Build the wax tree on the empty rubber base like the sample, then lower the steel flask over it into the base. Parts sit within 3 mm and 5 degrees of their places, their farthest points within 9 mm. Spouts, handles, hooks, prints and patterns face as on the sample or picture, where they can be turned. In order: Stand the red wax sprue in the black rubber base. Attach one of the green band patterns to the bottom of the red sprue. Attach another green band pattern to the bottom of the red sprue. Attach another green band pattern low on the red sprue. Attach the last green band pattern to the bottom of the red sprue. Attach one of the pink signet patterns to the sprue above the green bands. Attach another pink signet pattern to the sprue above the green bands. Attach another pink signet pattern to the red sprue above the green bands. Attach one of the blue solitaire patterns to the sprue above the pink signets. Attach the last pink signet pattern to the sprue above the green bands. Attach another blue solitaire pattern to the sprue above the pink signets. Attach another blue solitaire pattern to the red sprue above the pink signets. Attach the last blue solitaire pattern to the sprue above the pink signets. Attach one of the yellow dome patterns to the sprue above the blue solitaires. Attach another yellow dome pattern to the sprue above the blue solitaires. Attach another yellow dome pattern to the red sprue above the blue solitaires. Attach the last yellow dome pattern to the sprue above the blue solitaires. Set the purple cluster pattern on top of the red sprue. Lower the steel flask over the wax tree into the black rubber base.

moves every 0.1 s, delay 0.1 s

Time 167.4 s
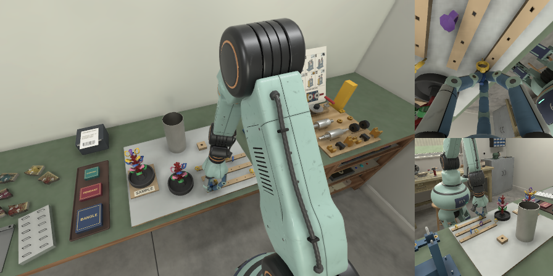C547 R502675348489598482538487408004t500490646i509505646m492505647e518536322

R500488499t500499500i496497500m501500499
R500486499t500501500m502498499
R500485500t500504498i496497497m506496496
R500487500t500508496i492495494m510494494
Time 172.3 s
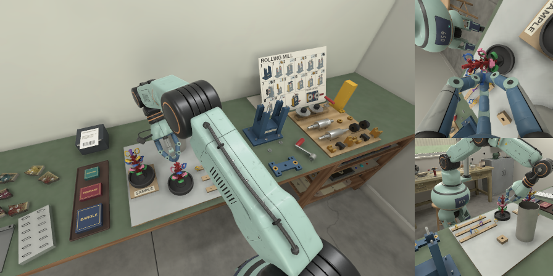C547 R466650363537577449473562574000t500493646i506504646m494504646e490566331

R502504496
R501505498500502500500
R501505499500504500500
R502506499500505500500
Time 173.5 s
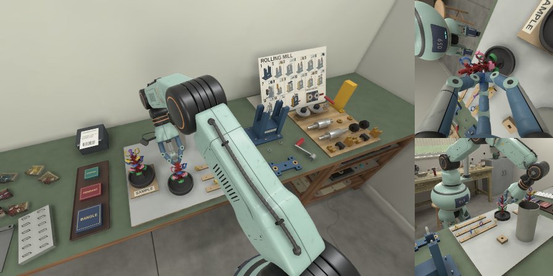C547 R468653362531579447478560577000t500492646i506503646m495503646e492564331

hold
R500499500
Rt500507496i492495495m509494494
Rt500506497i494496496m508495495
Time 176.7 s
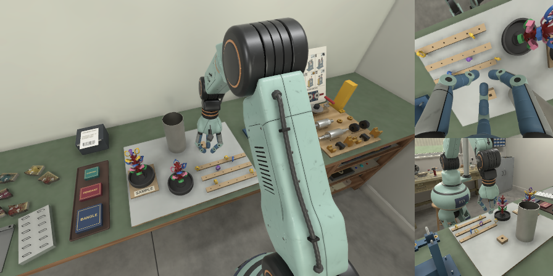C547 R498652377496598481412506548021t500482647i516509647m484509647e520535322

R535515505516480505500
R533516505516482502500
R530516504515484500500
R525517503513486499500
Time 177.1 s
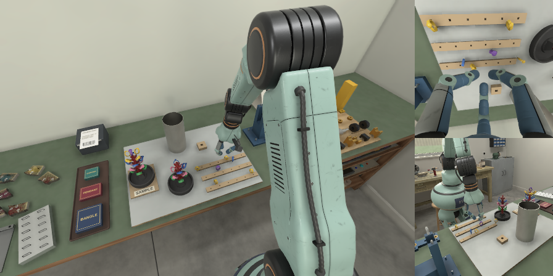C547 R516659380488599505402488517021t500482647i516509647m484509647e528531320

R518518502509490498500
R512516501506494498500
R505509501503497499500
hold
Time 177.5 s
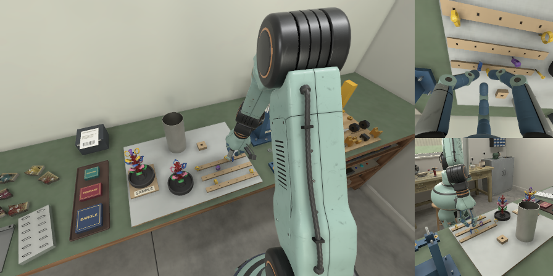C547 R525666382488598517401488500021t500482647i516509647m484509647e531532322

hold
hold
R499507500500501500500
R499513501
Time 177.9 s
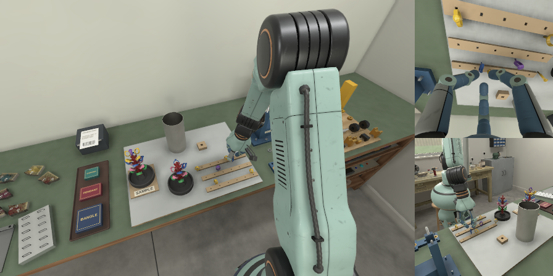C547 R525667382489598518401489499021t500482647i516509647m484509647e531533323

R500515502500501500500
R500514502
R500511501
R500508501t500506500i495497500m505497500
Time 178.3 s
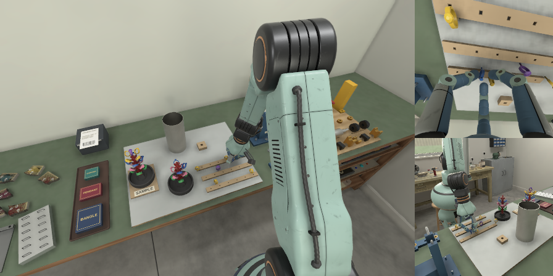C547 R525673383489598518401489500021t500482647i516509647m484509647e531536326

R500506501
R499504501
Rt500506500i495497500m505497500
Rt500505500i495497500m505497500
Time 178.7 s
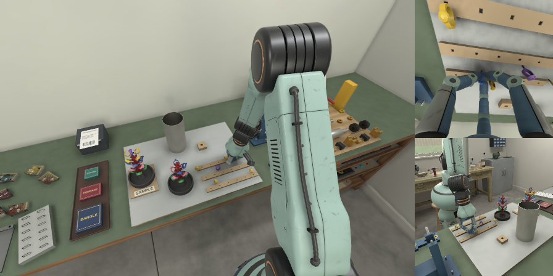C547 R525676383489598518401489500010t500487647i511507647m488507647e531538328

Rt500505500i495497500m505497500
Rt500506499i495497499m501499499
R500496500t500503498i496497497m504497497
R501492500t500506496i493495495m508495495
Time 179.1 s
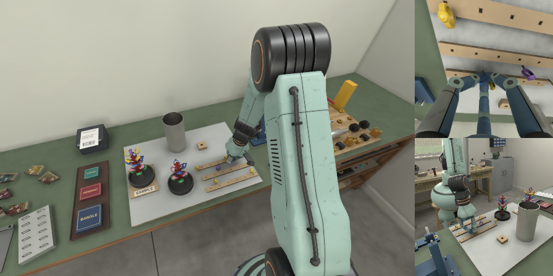C547 R525675383489598518401489500002t500492648i507505648m491506647e531538328

R501488499t500508495i490493493m512493493
R500485499i490493493m511493493
R500485500
R500487500t500508496
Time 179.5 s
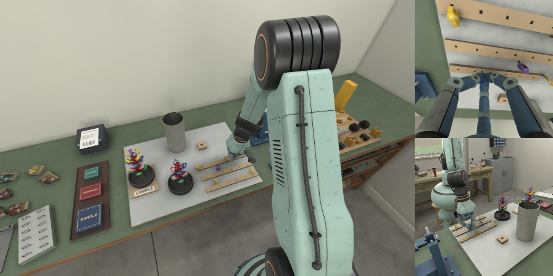C547 R525670383489598518401489500000t500493646i506504646m494505646e531535325

R500493500
hold
hold
R497490500
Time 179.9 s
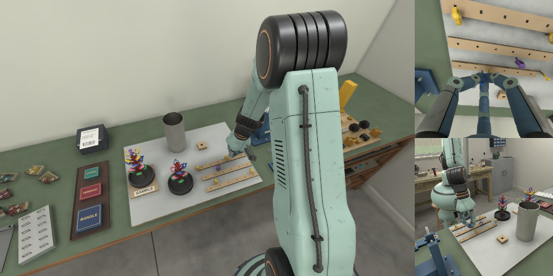C547 R525667383489598518401489500000t500493646i505504646m494504646e531533323

R493480499500499499500
R483472497500498498500
R473468496501496498500
R465467494501495497500
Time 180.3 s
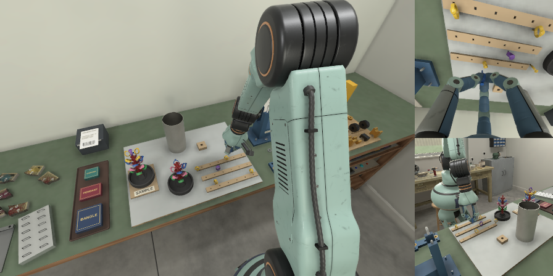C547 R520658382490598519400490498000t500493646i505504646m494504646e529529318

R461471491501495495500
R457475489502494493500
R455478487502494493500
R455482485502494492500
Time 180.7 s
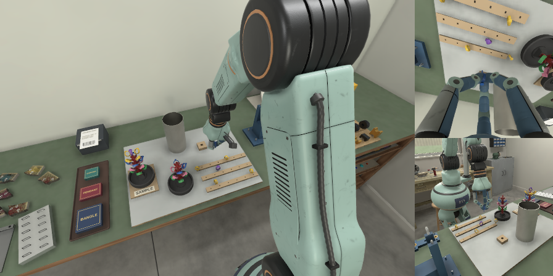C547 R502645378497598521401499489000t500493646i505504646m494504646e523523307

R454485482503494490500
R453488480503494488500
R454492478504494486500
R454496474504494483500
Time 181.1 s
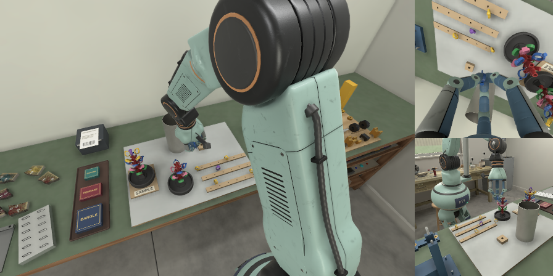C547 R482639370511596525403516480000t500493646i505504646m494504646e514521300

R455500472504494482500
R457507470505494480500
R462513469505494478500
R473519473505495479500
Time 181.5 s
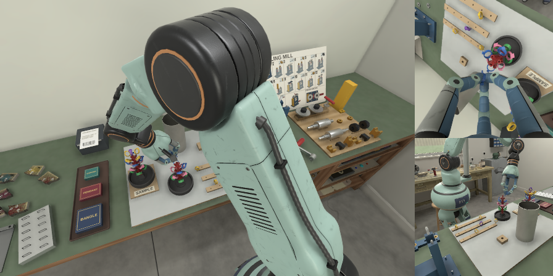C547 R464640357535587534414545474000t500493646i505504646m494504646e498527298

R486524479504497483500
R498521489502499490500
R505516496501499496500
R505508500500499499500
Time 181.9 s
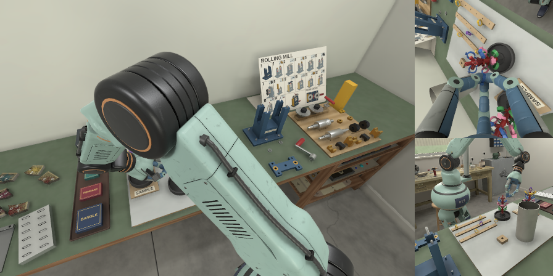C547 R459648350551576540427563474000t500493646i505504646m494504646e483538297

hold
hold
hold
R503503501
R505505503
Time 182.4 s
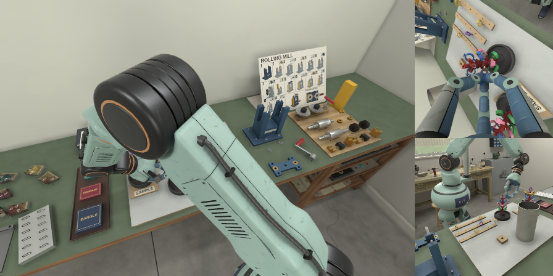C547 R460650350551576540427563473000t500493646i505504646m494504646e482539298

R505505503
R504504502500501501500
R503505502500502501500
R502505502499503500500
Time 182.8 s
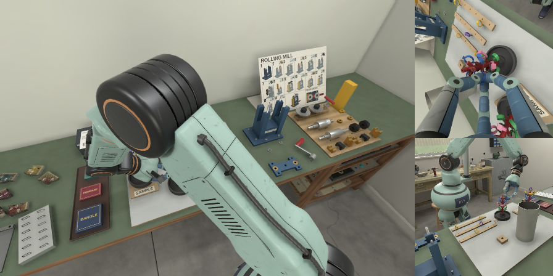C547 R462652351551576540427563474000t500493646i505504646m494504646e482539299

R501506502499504500500
R502508502500505500500
R502508502500505500500
R502509502499504500500
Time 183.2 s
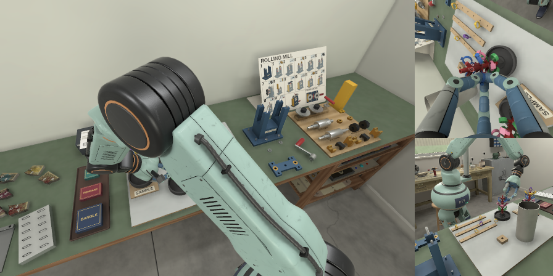C547 R462653351553576537426563478000t500492646i505503646m494504646e481541301

R502508502499502501500
R502507501
R502503500499497501500
R502499499499493501500
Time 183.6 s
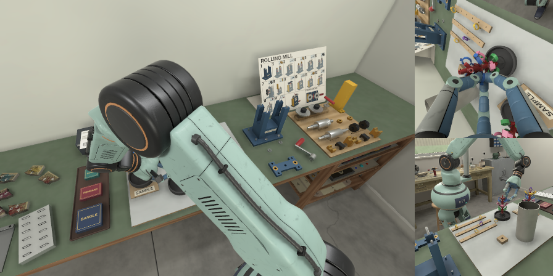C547 R462653352555576535425563480000t500492646i505503646m494504646e480542302

R502498499
R501499499500498501500
hold
R499500500500500500500
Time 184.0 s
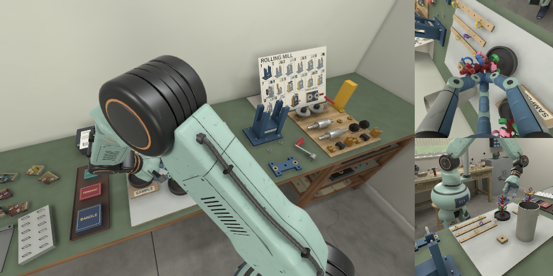C547 R463653351552576538426563475000t500493646i505504646m494504646e482540300

hold
hold
R500499499500498501500
R500499499500496501500
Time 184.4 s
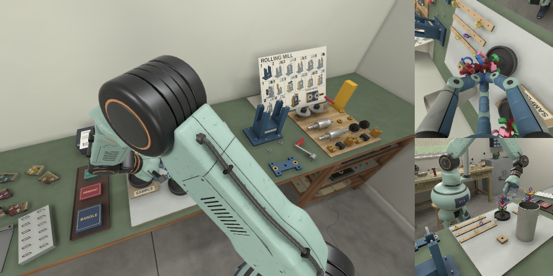C547 R463653351552576538426563475000t500493646i505504646m494504646e482540300

Rt500504497i495496496m506496496
R500500500500499500500t500498499i501500499m500499499
Rt500495501i505503501m496502501
Rt500494501i505503501m496502501
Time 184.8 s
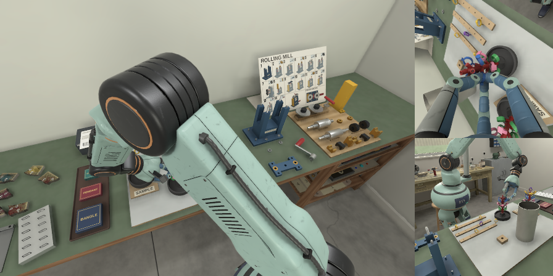C547 R463653351550577540427562472000t500492646i506504645m493505646e482539299

Rt500495501
Rt500495500i504502500m496502500
Rt500498500i503501500m497501500
R499500499t500497500i504501500m496501500
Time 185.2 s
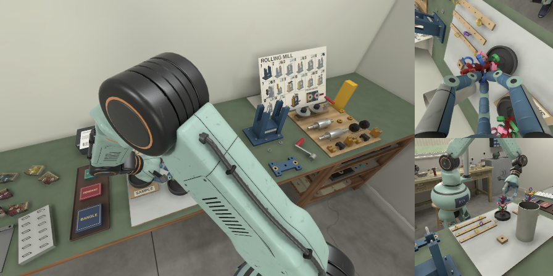C547 R463653351550577540427562472009t500487646i510507646m490507647e483539299

R498499499t500497500
R497498499t500495500i503502500m497502500
R497496499t500497500
R497493498t500497501
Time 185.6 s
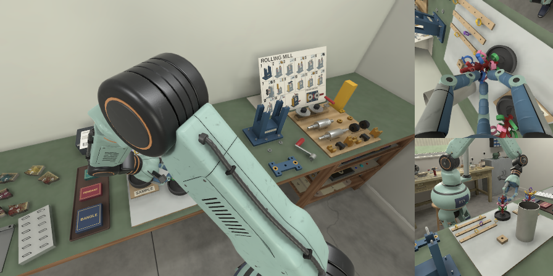C547 R462652351550577540427562472017t500483646i514508646m486508647e482539299

R495491498t500500501
R494490498500500501500
R496487499497500505500t500501500
R501484500493501510500
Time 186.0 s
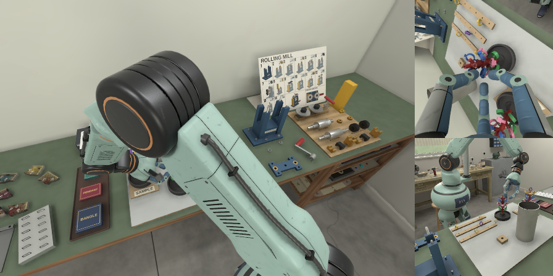C547 R460649350550577540427562472021t500481647i515509646m485509647e483538297

R508483503488502516500
R513483505485502520500
R515485506485502520500
R515489506487502518500
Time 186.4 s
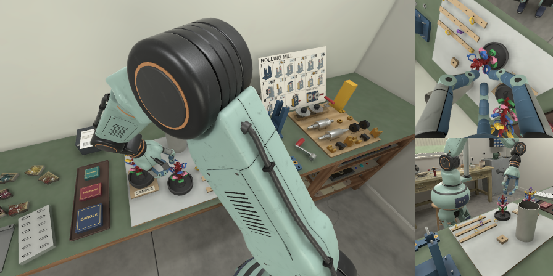C547 R461643350535589529416544467020t500482647i515509646m484509647e497528297

R514492506488502517500
R512495505489502515500
R510500505490501513500
R508504504493501509500
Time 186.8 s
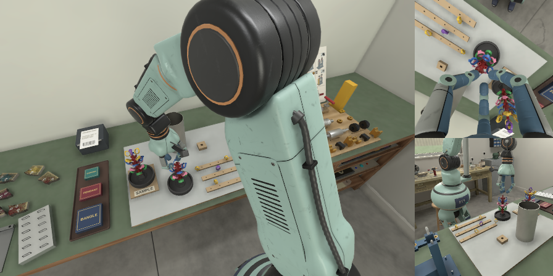C547 R467638353508599508407510464020t500482647i515509646m484509647e509522297

R505504502496501505500
hold
hold
hold
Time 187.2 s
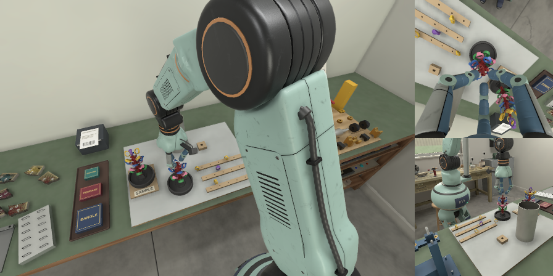C547 R469639354499600501407499464020t500482647i515509646m484509647e511522299

R500504502500498500500
R501509503500497500500
R501511502500498500500
R501510500
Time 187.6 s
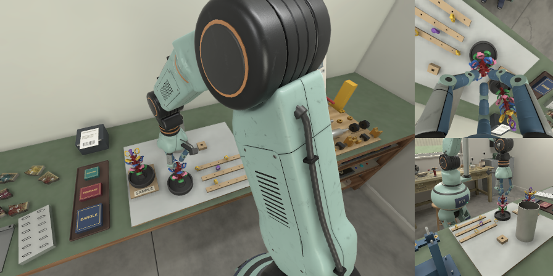C547 R470641354499600501407499462020t500482647i515509646m484509647e511523300

hold
R500501500
hold
Rt500505500i497498500m504497500
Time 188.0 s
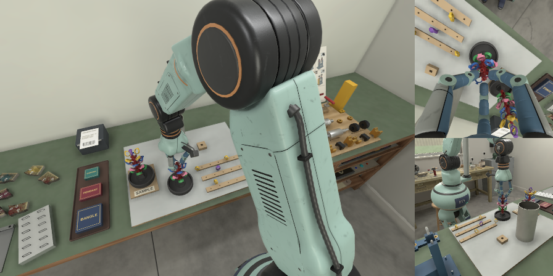C547 R470644354499600501408499462020t500482647i515509646m484509647e510523301

hold
Rt500505500i497498500m504497500
Rt500505500i496498500m505497500
Rt500505500i496498500m505498500
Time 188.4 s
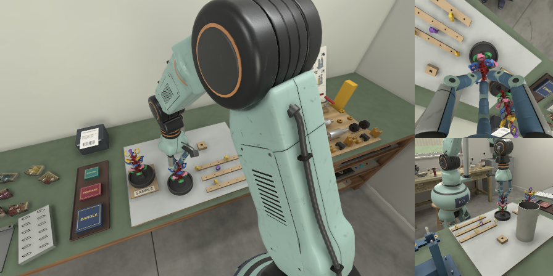C547 R470644354499600501408499462012t500487647i513508646m488507647e510523301

Rt500505500i496498500m505497500
Rt500506500i496497500m505497500
Rt500500499i496497500m500499499
Rt500504497i496497497m506496496
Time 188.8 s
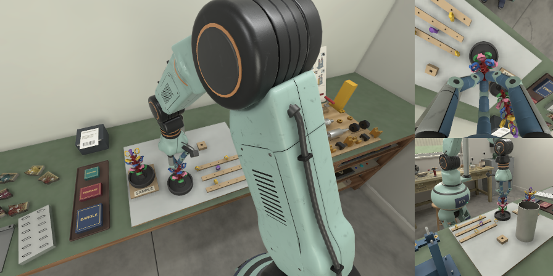C547 R470644354499600501408499462004t500491648i510506647m491505648e510523301

Rt500510494i488493492m513492491
Rt500513493i487492490m516491490
Ri487493492
R500501500
R499502500500500499500
R499502500499501499500
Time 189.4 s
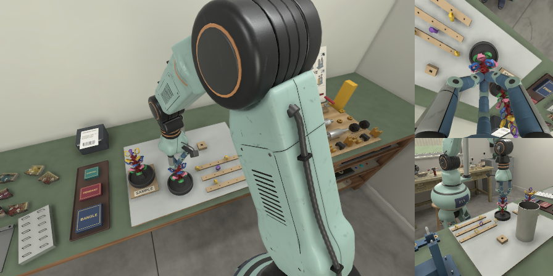C547 R470644354499600501408499462002t500492646i508505646m493505646e510523301

R499502500499503500500t500512494i487492491m515491490
R500502500500505500500t500514493i485491490m517490489
R500501500500506500500t500515492i483490488m519488487
R500501500500505500500t500516491i481490487m520488486
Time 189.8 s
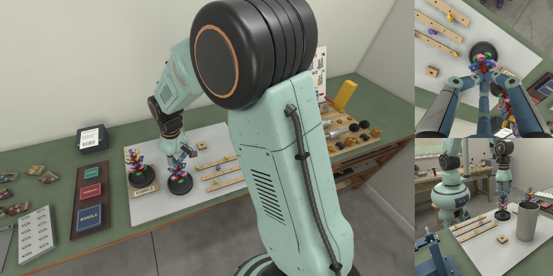C547 R469644354499600501406500466001t500492646i508505646m493505646e509524302

hold
Rm519487486
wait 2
R500503500
R501504501
R501504501500501500500
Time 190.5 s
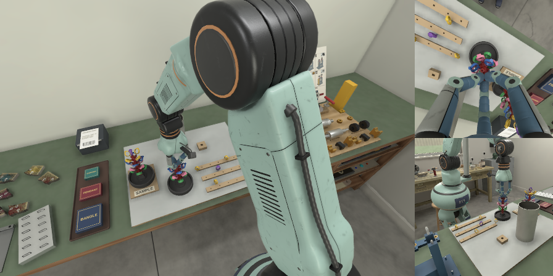C547 R469644354499600501405500470001t500492646i508504646m493505646e509524302

R501504500500503500500
R500503500500504500500
R500503500499503499500
R500503500499502499500
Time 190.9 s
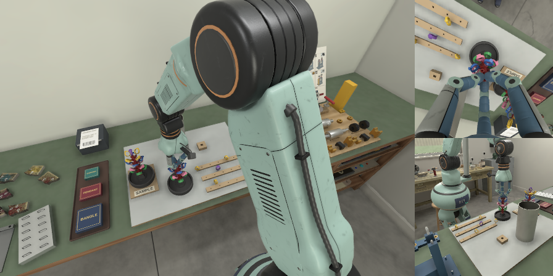C547 R470645355499600501404499472001t500493646i508504646m493505646e509524302

R500503500500501500500
Rt500515491i480492487m518486486
hold
hold
